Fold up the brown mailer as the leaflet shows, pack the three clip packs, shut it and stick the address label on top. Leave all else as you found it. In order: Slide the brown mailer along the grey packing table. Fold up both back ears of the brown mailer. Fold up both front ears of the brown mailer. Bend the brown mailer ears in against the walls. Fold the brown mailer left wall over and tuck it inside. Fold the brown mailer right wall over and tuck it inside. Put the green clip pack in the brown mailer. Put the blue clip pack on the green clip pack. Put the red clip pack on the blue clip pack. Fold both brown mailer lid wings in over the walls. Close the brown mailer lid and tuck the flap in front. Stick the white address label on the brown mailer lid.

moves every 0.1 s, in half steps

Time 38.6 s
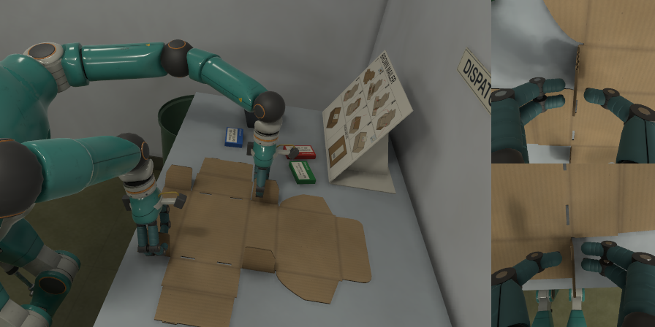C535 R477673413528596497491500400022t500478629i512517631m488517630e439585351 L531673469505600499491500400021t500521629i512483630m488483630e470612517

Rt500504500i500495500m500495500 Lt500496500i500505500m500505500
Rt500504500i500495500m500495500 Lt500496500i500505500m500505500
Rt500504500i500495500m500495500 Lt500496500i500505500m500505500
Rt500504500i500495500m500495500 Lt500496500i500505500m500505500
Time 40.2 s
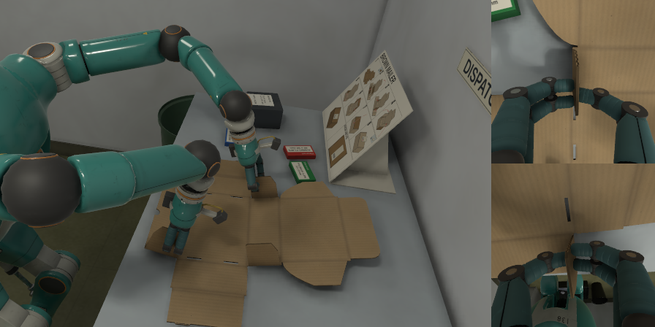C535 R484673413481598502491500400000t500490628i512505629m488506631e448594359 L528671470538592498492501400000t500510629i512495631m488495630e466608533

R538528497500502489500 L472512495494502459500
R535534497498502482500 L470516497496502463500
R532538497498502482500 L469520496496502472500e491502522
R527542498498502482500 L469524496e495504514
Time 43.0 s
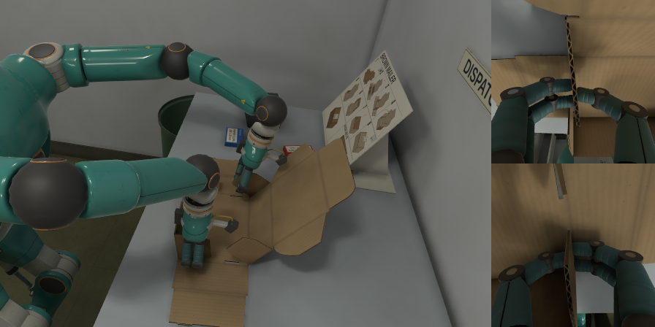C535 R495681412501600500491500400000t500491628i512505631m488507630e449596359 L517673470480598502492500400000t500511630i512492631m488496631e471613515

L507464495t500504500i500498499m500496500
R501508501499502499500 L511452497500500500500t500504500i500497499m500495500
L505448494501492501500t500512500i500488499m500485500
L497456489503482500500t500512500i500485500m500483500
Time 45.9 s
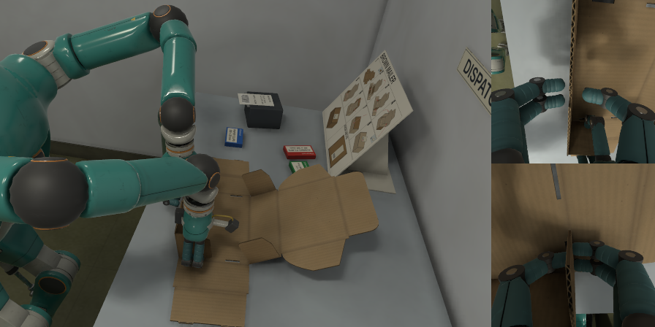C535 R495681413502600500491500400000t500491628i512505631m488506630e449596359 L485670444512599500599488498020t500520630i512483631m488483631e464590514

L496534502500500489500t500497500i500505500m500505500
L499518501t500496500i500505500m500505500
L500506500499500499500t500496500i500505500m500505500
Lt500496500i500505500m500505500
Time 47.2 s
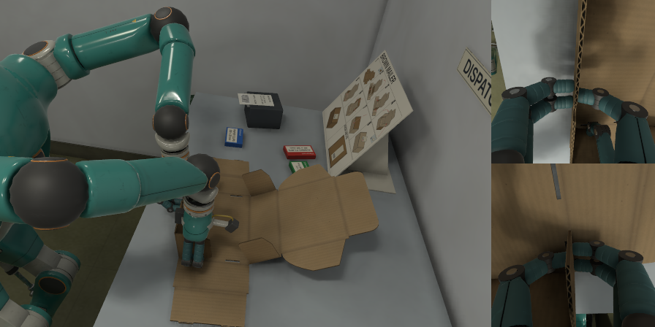C535 R495681413502600500491500400000t500491628i512505630m488506630e449596359 L485674444515599499599485498000t500510628i512495629m488495630e465591514

L511508500502500521500
L520510499501500537500
L517510499500500530500i500512493
hold
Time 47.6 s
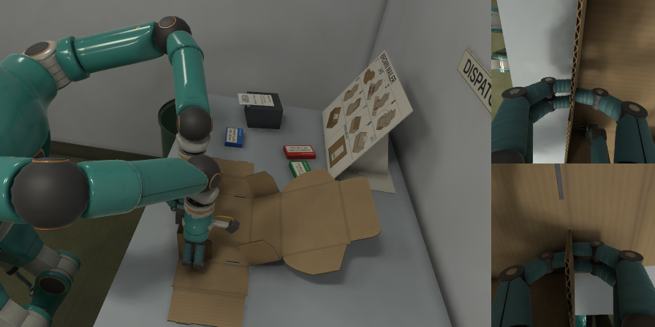C535 R496682413501600500491500400000t500491628i512505631m488506630e449596360 L487674444497600500600503498000t500509628i512494630m488494630e467596513

Ri500486488m500489495
hold
hold
R497502500t500509495i500489492m500492497
R497496500t500503498i500496497m500497499
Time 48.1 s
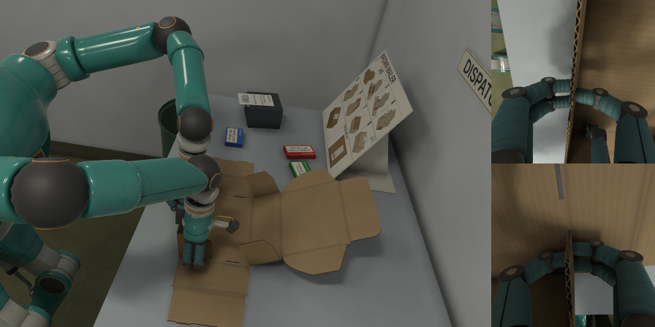C535 R496682413501600500491500400000t500491628i512505631m488506630e449596360 L487674444497600500600503498000t500509628i512494630m488494630e467596513

R497488500t500499500i500501500m500501500
R497476500t500498500i500502500m500502500
R499456499t500497499i500503499m500503499
R501442499t500496499i500504499m500504499
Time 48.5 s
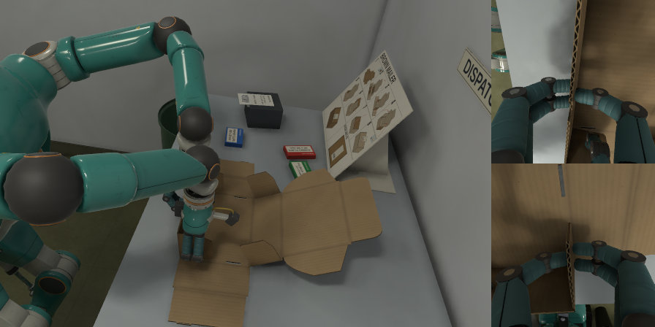C535 R495677412502600500491500400002t500488628i512507631m488508630e448594359 L487674444498600500600502498000t500509628i512494630m488494630e467596513

R504440496503506503500t500488501i500514500m500513500 Lt500487492m500514491
R511444491505516510500t500486501i500518500m500517500
R523458481509532519500t500489501m500514501
R531472472517546529500i500508500
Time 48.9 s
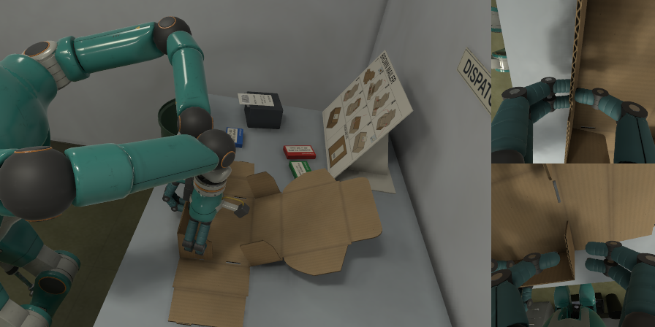C535 R498664410492600506473504404032t500474629i512524631m488524630e447591358 L487674444498600500600502498000t500509628i512494630m488494630e467596513

R538484465520556535500
R541488462520562537500t500499501e517534511
R541488462521562539500
R541488459521562539500
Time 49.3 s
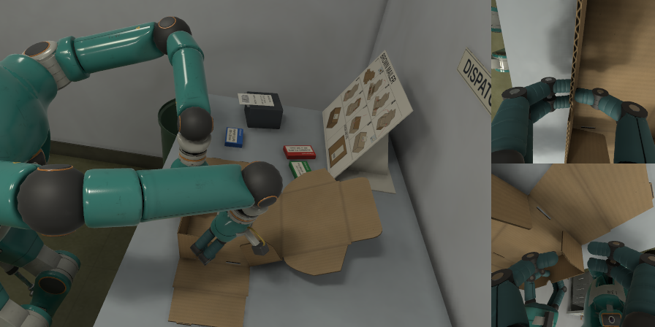C535 R506661402473592530432504426035t500473630i512525631m488525631e451599360 L487674444498600500600502498000t500509628i512494630m488494630e467597513

R540490460521560536500t500501500
R537490463518556533500
R529492472515542525500
R518496484509526517500
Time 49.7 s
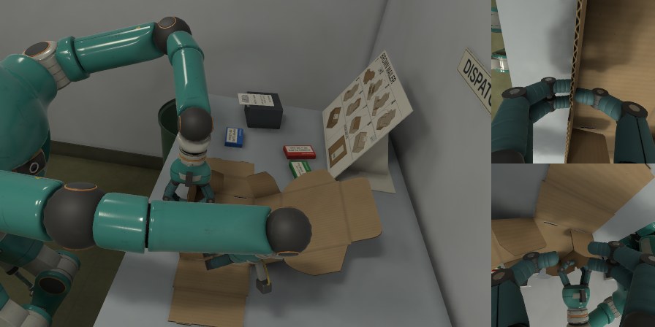C535 R512659396469581550412495453034t500474630i512525631m488525631e455610365 L487674444498600500600502498000t500509628i512494630m488494630e467596513

R508500491503514508500
hold
R501500499
hold
Rt500499500i500501500m500501500
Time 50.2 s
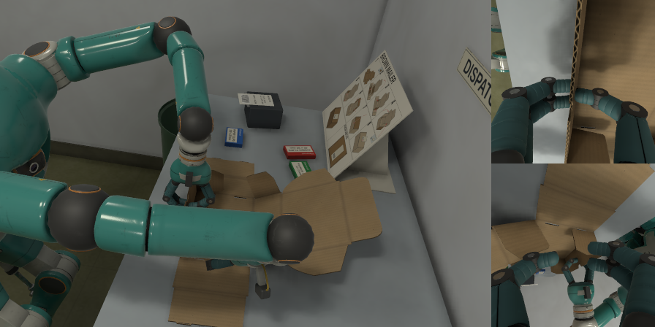C535 R513658395469579553409492459034t500474630i512525631m488525631e456612366 L487674444498600500600502498000t500509628i512494630m488494630e467597513

Rt500490505i500510506m500510506
Rt500466510i500535512m500535512 Lt500488493i500513492
Rt500441504i500561505m500561505
Rt500439492i500564492m500564492
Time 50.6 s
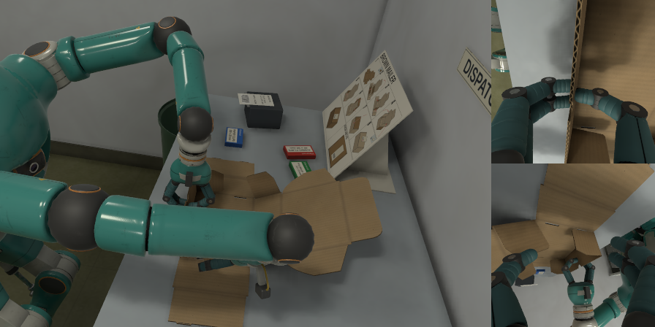C535 R513658395469579553409492459121t500431640i512569643m488569643e456612366 L487673444498600500600502498000t500509628i512494630m488494630e467597513

Rt500457487i500543487m500543487
Ri500519490
Rt500491494i500509494m500508494
hold
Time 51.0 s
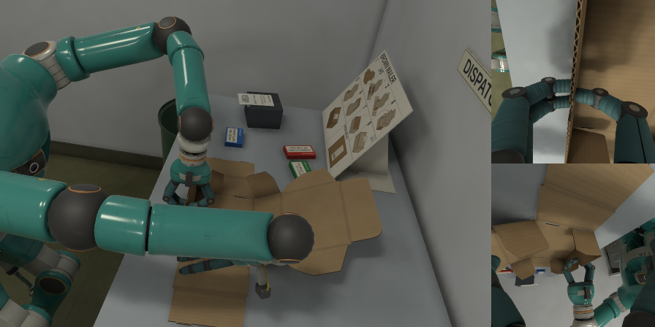C535 R513658395469579553409492459126t500400627i512600630m488599631e456612366 L487673444498600500600502498000t500509628i512494630m488494630e467597513

Rt500497498
R497500497 L496510499 B502500502
R490500493500502500500 L490510496500500503500 B504499504
R484502491 L487510496500502503500 B506497507
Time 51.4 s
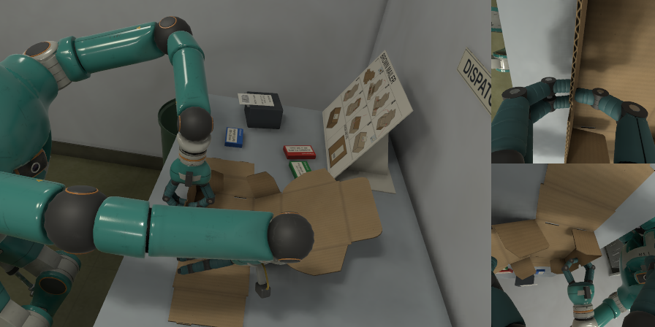C535 R512658395469579553409492459126t500398625i512602629m488599631e456611363 L487673444497600499600503498000t500510628i512495630m488494630e467596513

R478502488500504500500 L483510495 B508497509
R475500488 L481510494501502501500 B510497510
R478500491500504500500 L481510494500502503500e500496492 B509497509
R483502492 L484510496500502503500 B508497508
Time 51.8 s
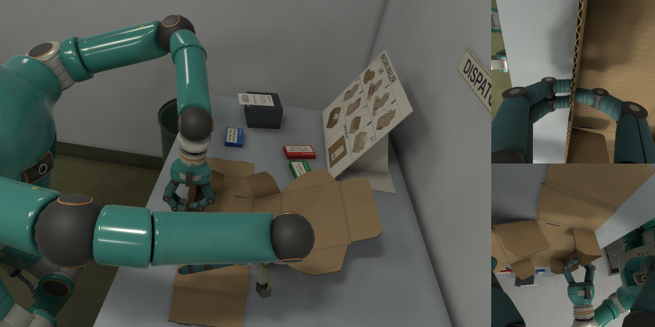C535 R513658396469579553409492459126t500398625i512602629m488599631e457607354 L487673444497600499600503499000t500510628i512495630m488494630e469595513

R486500492 L489510498 B505498505
R493500496 L494510500 B503499503
L499510501500500503500
hold
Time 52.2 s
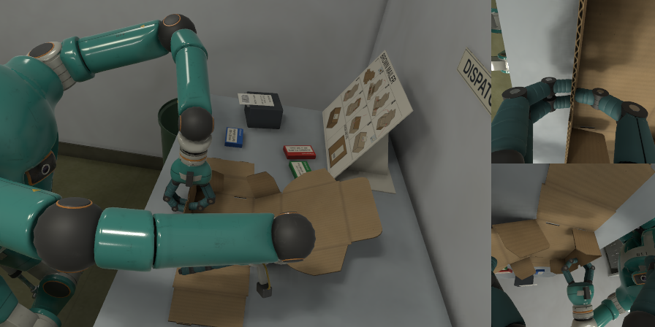C535 R513658396469579553410492458126t500398625i512602629m488599631e458606351 L487673444497600499600503498000t500510628i512495630m488494630e470595513

L500510503
hold
hold
R504504501502508504500 L500500500500500500500
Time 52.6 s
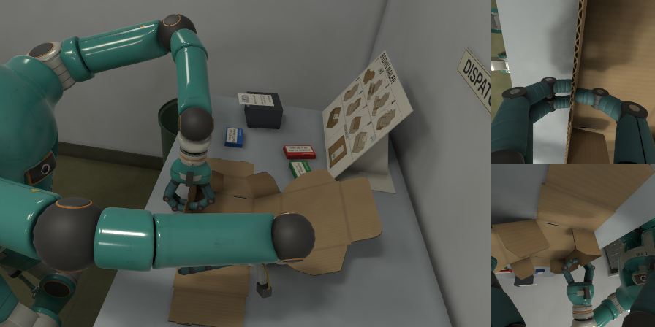C535 R513658396469579553409492458126t500398625i512602629m488599631e458606352 L487673444497600499600503498000t500510628i512495630m488494630e470595513

R510506504505516510500
R517510508511528518500
R523514510514540524500
R526516513517548526500
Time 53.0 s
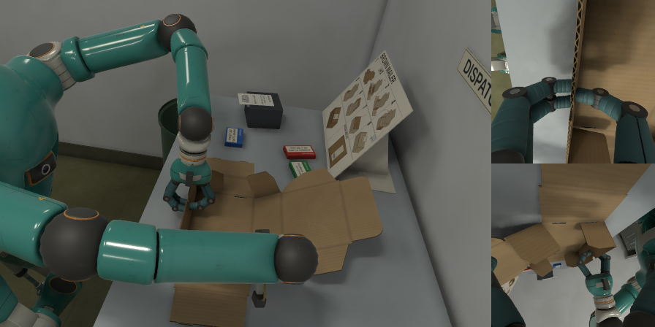C535 R517661398473570566404481480126t500398625i512602629m488599631e459610352 L487673444498600499600502498000t500510629i512495630m488494630e470595513

R527516515518552528500
R526518513518552530500
R526520516517548529500
R522526526514540524500
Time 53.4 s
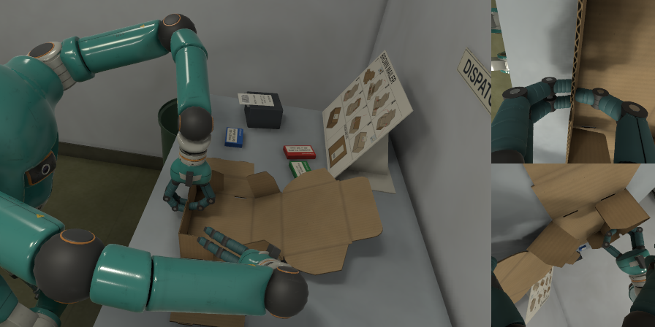C535 R523664402487557581409461512126t500398625i512602629m488599631e458617348 L487673444498600499600502498000t500510629i512495630m488494630e469595513

R517534540511530518500
R509534552507516510500
R504530558
R499518554501500501500e512504519
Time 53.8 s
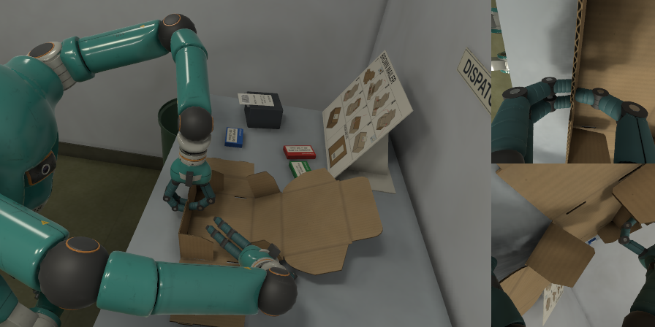C535 R525671413492552585413455519126t500398625i512602629m488599631e458621348 L487673444498600499600502498000t500510629i512495630m488494630e470595513

R495506544501496501500e512500519
R488498525507490498500e503500511
R480496506511484494500e499508501
R474496492512482490500e494512489
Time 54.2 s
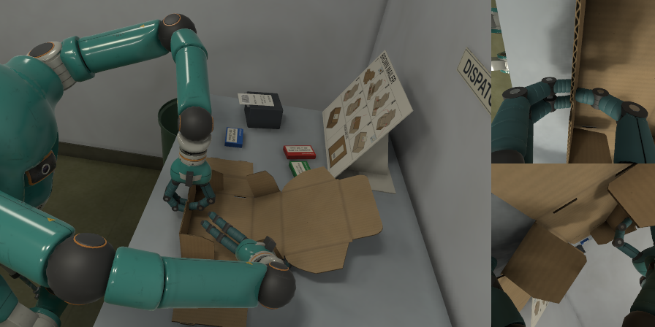C535 R522671418487548587411455511126t500398625i512602629m488599631e460621351 L487673444498600499600502498000t500510629i512495630m488495630e469594513

R473496485512480484500 L500502500
R471498484511480480500
R473500485509482476500
R471504490505486474500
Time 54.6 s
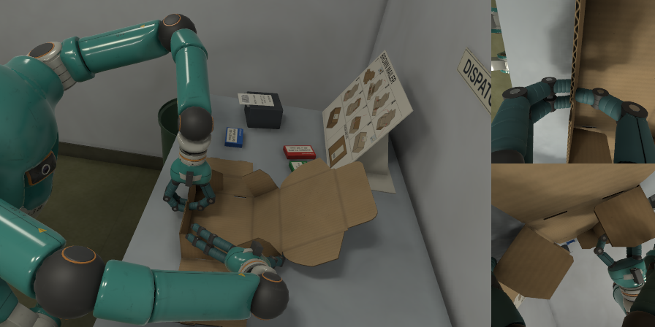C535 R515670414481544588405471494126t500398625i512602629m488599631e457623346 L487673444498600499600502498000t500510629i512495630m488494630e470595513

R472504495500490473500
R470506500496496472500
R468508503493500472500
R468508505493504475500
